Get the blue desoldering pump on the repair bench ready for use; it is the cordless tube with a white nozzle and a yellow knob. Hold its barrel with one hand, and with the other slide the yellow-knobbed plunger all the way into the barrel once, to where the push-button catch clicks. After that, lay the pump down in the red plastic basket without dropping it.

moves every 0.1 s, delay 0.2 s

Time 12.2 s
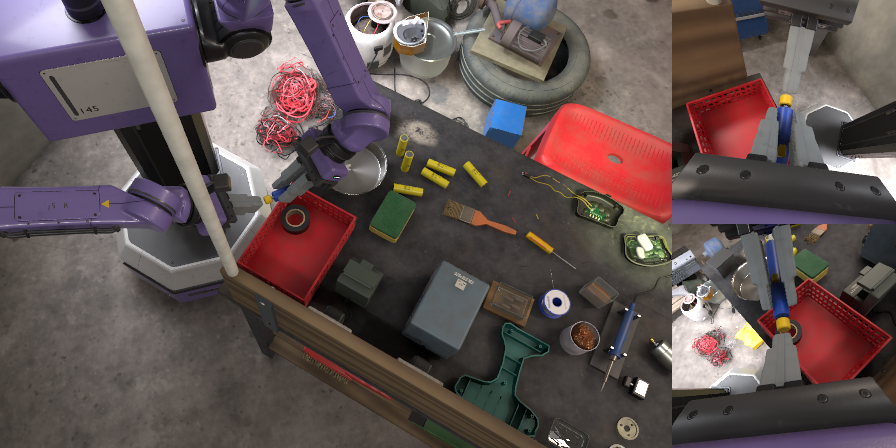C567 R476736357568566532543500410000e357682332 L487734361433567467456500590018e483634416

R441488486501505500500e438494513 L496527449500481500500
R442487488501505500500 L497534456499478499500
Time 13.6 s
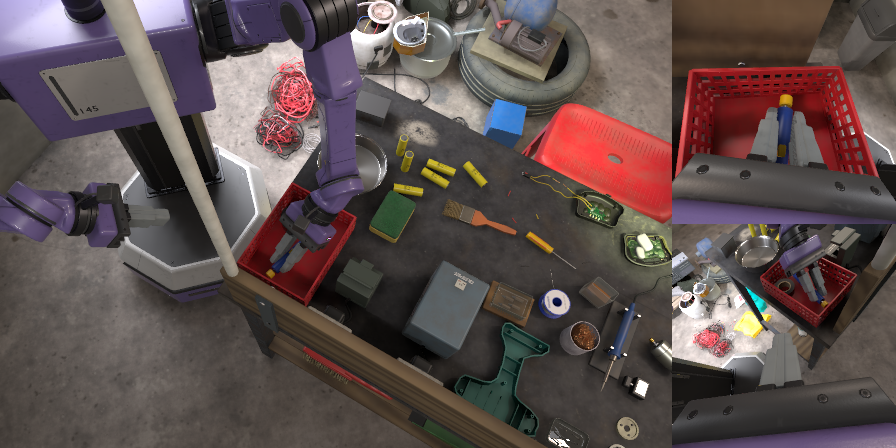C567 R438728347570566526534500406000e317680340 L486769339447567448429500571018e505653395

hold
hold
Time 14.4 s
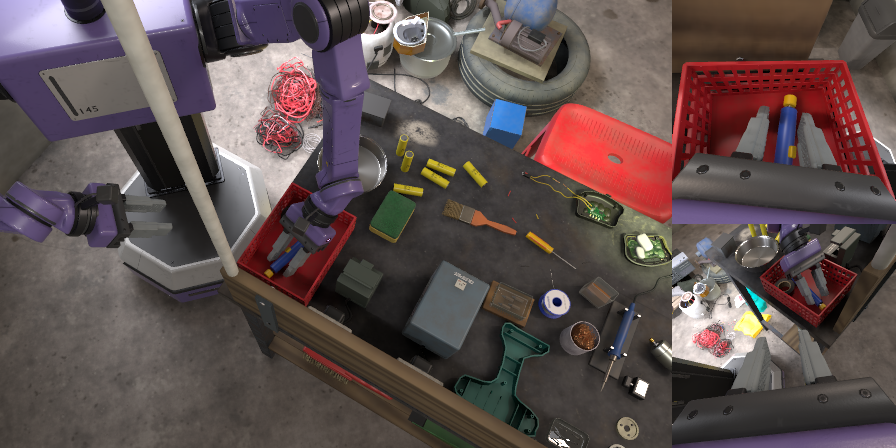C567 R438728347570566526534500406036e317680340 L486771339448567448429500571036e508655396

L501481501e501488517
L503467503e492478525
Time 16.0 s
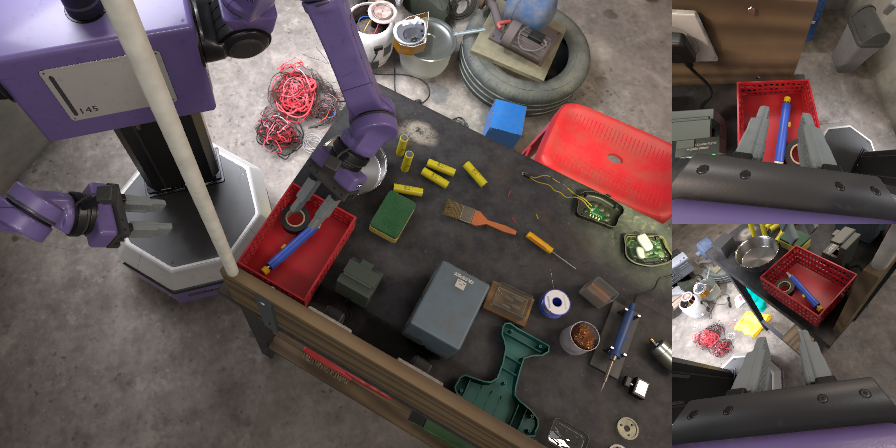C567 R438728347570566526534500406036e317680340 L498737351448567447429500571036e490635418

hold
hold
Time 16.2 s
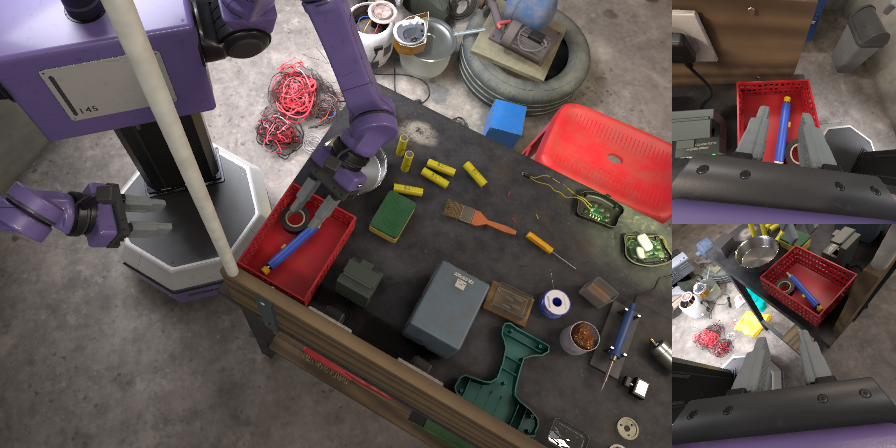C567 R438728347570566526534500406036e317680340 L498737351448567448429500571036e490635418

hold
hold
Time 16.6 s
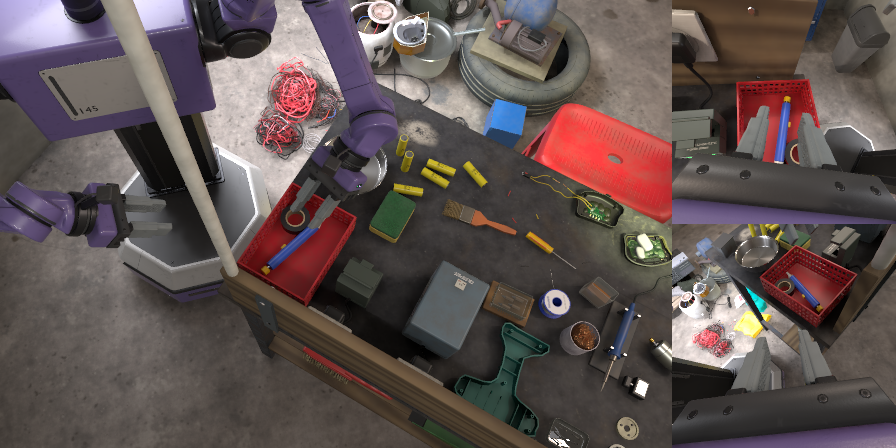C567 R438728347570566526534500406036e317680340 L498737351448567448429500571036e490635418

done
